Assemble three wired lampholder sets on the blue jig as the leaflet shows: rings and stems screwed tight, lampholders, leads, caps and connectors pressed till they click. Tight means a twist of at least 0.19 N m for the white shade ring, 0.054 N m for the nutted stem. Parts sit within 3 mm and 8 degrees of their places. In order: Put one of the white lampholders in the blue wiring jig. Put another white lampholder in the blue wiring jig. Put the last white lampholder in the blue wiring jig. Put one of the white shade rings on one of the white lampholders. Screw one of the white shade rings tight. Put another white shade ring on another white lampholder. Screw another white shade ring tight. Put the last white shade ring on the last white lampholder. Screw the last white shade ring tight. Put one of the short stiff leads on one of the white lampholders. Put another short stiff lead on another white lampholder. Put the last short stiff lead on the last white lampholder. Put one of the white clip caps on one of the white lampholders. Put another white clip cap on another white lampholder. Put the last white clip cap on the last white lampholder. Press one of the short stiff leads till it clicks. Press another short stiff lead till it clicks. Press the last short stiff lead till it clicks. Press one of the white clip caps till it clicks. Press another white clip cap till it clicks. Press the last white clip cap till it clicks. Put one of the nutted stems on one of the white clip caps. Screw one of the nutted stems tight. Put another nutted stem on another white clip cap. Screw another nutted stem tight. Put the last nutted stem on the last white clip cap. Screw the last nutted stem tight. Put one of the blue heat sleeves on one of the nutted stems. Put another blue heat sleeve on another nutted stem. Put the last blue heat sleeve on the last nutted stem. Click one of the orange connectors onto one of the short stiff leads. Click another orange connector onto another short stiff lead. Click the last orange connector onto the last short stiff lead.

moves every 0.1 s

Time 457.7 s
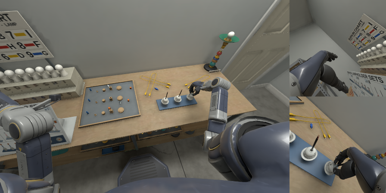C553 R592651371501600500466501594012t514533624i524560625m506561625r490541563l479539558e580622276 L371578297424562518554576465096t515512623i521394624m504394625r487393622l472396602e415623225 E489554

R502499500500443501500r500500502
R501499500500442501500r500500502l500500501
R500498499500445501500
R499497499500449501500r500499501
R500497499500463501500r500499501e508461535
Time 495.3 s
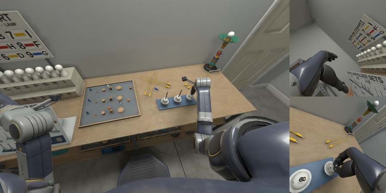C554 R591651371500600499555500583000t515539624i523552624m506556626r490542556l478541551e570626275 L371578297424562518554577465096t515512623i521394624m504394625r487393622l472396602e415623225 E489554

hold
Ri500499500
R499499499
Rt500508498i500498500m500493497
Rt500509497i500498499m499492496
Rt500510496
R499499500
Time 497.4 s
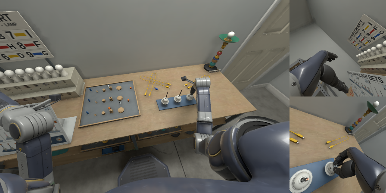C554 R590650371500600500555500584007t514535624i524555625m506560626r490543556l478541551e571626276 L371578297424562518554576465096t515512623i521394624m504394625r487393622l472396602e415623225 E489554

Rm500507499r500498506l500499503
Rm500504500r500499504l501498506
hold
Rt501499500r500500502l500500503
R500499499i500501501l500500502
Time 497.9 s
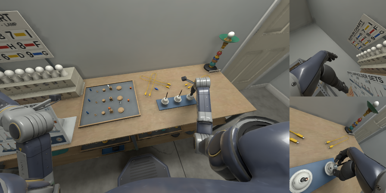C554 R591650371500600500555500583021t515529624i524564625m506566625r490541562l479540557e571626275 L371578297424562518554576465096t515512623i521394624m504394625r487393622l472396602e415623225 E489554

Rl500500502
Rr500500502
R500496499
R500483499r500500502
R500468499
R500455499r500499501e514490517
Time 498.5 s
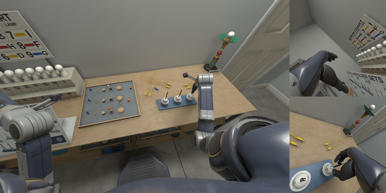C554 R590641371500600500555500583022t515529624i524565626m506566626r490541565l479540559e572624278 L371578297424562518554577465096t515512623i521394624m504394625r487393622l472396602e415623225 E489554

R498448499500499500500r500499501e517486521
R489449500500495500500
R478458500500491500500
R466478500500486500500
R457498500500482500500
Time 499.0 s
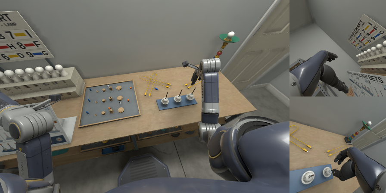C554 R579621371501600500541499591022t515529624i524565626m506566626r490540566l479540559e577619287 L371578297424562518554577465096t515512623i521394624m504394625r487393622l472396602e415623225 E489554

R453509500499481500500
R453512500500481501500
R453513500500481501500
R453513500500481500500
R454513500500481500500e495502499
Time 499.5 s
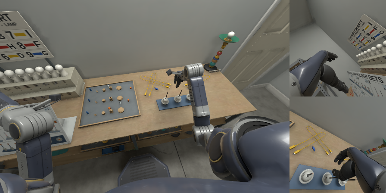C554 R553628372501600500505500600022t515529624i524565626m506566626r490540566l479540559e571622285 L371578297424562518554576465096t515512623i521394624m504394625r487393622l472396602e415623225 E489554

R454513500500481501500e496501500
R454513499500481501500e495501501
R454513498500481501500
R454513497501481501500
R454512497501481500500
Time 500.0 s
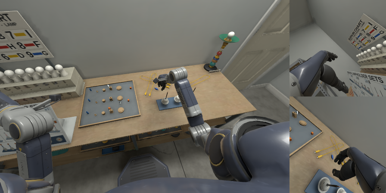C554 R528636371500600500469500595022t515529624i524565626m506566626r490540566l479540559e568622286 L371578297424562518554576465096t515512623i521394624m504394625r487393622l472396602e415623225 E489554

R455512496500481500500
R455512496500481501500
R455513495500481501500
R455512494501481501500
R455512494501481501500
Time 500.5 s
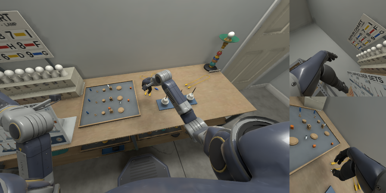C554 R503643368500600500437500578022t515529624i524565626m506566626r490540566l479540559e564620291 L371578297424562518554576465096t515512623i521394624m504394625r487393622l472396602e415623225 E489554

R455512493500481500500e492492516
R455512492500481500500e491491517
R456512492500482501500e487491516
R456513492500481501500e484490516
R456512491501481501500e481488517
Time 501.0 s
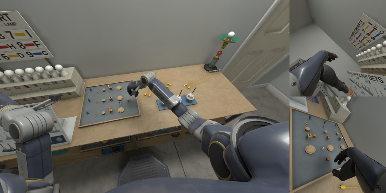C554 R478650364500600500414500550022t515529624i524565626m506566626r490540566l479540559e557615300 L371578297424562518554576465096t515512623i521394624m504394625r487393622l472396602e415623225 E489554

R456512491501481501500
R456512491500481501500
R457512492500482501500
R461512492500484501500
R471513494501488500500
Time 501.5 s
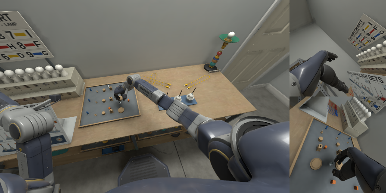C554 R455658360500600499402500520022t515529624i524565626m506566626r490540566l479540559e542608308 L371578297424562518554576465096t515512623i521394624m504394625r487393622l472396602e416623225 E489554

R483514496501492500500
R494509497
R499502499
R501499499500500501500
R501499499
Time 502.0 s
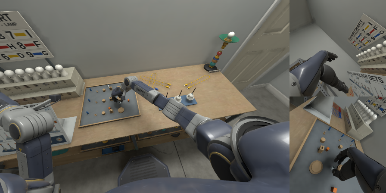C554 R451661359500600500401500515022t515529624i524565626m506566626r490540566l479540559e537606309 L371578297424562518554576465096t515512623i521394624m504394625r487393622l472396602e416623225 E489554

hold
hold
hold
R502499499
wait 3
R502507500
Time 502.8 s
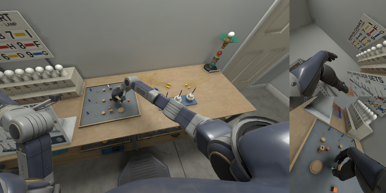C554 R452661359500600500401500515022t515529624i524565626m506566626r490540566l479540559e537606308 L371578297424562518554576465096t515512623i521394624m504394625r487393622l472396602e416623225 E489554

R503514501
R502514501
R501511500
R501506499
R501502499
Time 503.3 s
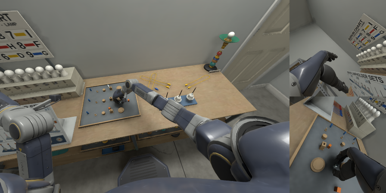C554 R452667360500600500401500515022t515529624i524565626m506566626r490540566l479540559e536606308 L371578297424562518554576465096t515512623i521394624m504394625r487393622l472396602e416623225 E489554

hold
hold
Rt500503501i500494500m500495500
Rt500504501
Rt500505500i500493500m500494500
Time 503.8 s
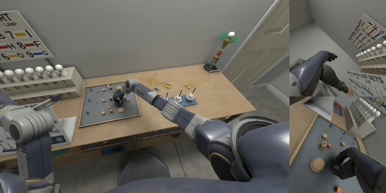C554 R452667360500600500401500515015t515531625i524560626m506562626r490540566l479540559e536606308 L371578297424562518554576465096t515512623i521394624m504394625r487393622l472396602e416623225 E489554

Rt500507500i500493500m500494500
Rt500507500i500493500m500494500
Ri500493499m500494499
Rt500506499m500494499
Rt500504498i499497499m500498499
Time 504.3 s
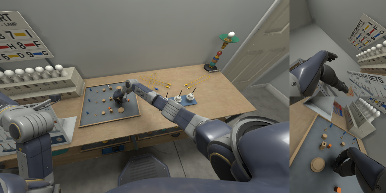C554 R452667360500600500401500515001t515538625i524552626m506555626r490540566l479540559e536606308 L371578297424562518554576465096t515512623i521394624m504394625r487393622l472396602e416623225 E489554

Rt500509497i499497499m500497499r500500499l500500499
Rt501512495i498495498m500496497r500500497l500500497
R502497499t501513496i498494498m500494497
R504485499r500500497l501501497
R509473500t500511497m500493497r500500497l501501498
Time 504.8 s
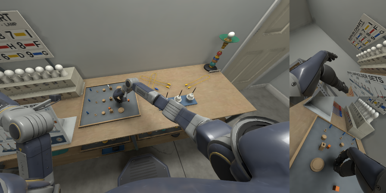C554 R453663360500600500401500515000t516540624i524552626m506556626r491540562l479540556e537607308 L371578297424562518554576465096t515512623i521394624m504394625r487393622l472396602e416623225 E489554

R525470500500498500500l501501498
R541474501500497500500r500500497l500500498e533506500
R549478501500497500500
R551479501499497500500t500511496r500501497l500500498
R551480502499496500500
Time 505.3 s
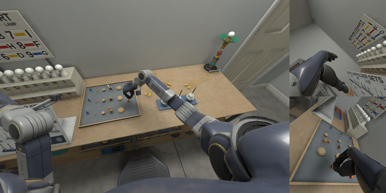C554 R476650361499600501401499510000t516540625i524551626m507556626r491540558l479541553e553610306 L371578297424562518554576465096t515512623i521394624m504394625r487393622l472396602e415623225 E489554

R551480502500496501500
R550479501500496501500i499495498r499501499l500501498
R550479501499497500500
R551480502499497500500e524495498
R551479502499496500500m499492496r500501499e524494499
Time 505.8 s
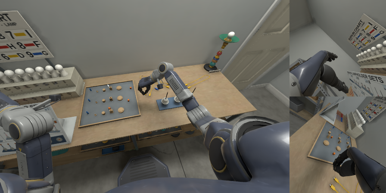C554 R503639363498600500400498504000t516540624i524551625m507556626r490542557l478542551e567611303 L371578297424562518554576465096t515512623i521394624m504394625r487393622l472396602e415623225 E489554

R551479502500496500500e522493499
R550479502500497500500e521492500
R550479502499497500500
R550479502499496500500t501511496i498495498m500494497r500501500
R550480502500496501500
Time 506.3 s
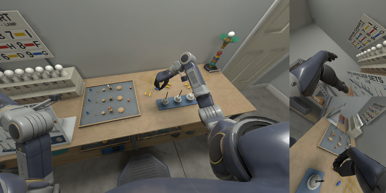C554 R530628364497600500400497497000t516540624i524551625m507555625r490543556l478542551e578607302 L371578297424562518554576465096t515512623i521394624m504394625r487393622l472396602e415623225 E489554

R550480502500497501500
R550479501499497500500
R549479501499496500500e521480504
R548480502500496500500e528474502
R545484501500497500500e530471499
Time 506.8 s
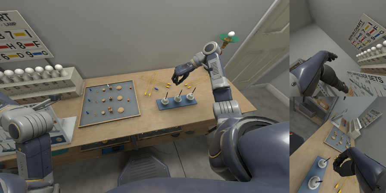C554 R556617366496600500401496491000t516540624i524551625m507556626r490543556l478542551e590598303 L371578297424562518554576465096t515512623i521394624m504394625r487393622l472396602e415623225 E489554

R537497500e521480497
R526510500500499500500e510492497
R513519500
R504520500500499499500
R499513499
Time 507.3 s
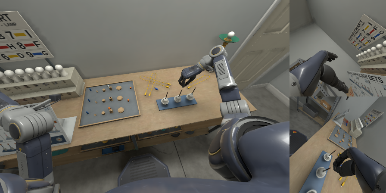C554 R566624366496600499401496489000t516540624i524551625m507556626r490543556l478542551e596594301 L371578297424562518554576465096t515512623i521394624m504394625r487393622l472396602e415623225 E489554

R499504499
hold
hold
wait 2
R498499499
hold
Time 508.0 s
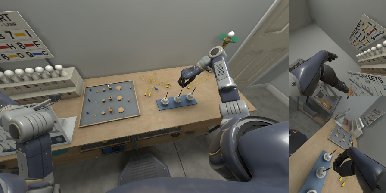C554 R566625366496600500401496489000t516540624i524551625m507556626r490543556l478542551e595595301 L371578297424562518554577465096t515512623i521394624m504394625r487393622l472396602e415623225 E489554

hold
hold
R502506497499500500500
R504513496
R503515497
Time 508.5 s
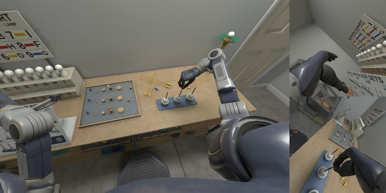C554 R567628366496600499401496489000t516540624i524551625m507556626r490543556l478542551e595596300 L371578297424562518554576465096t515512623i521394624m504394625r487393622l472396602e415623225 E489554

R500515498
R499516499
R500518499
R500523499
R499528499
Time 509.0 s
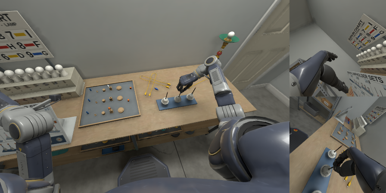C554 R567639366496600499401496489000t516540624i524551625m507556626r490543556l478542551e593599299 L371578297424562518554576465096t515512623i521394624m504394625r487393622l472396602e415623225 E489554

R499527499
R500521499
R500515499500500499500
R500511499
R500506499
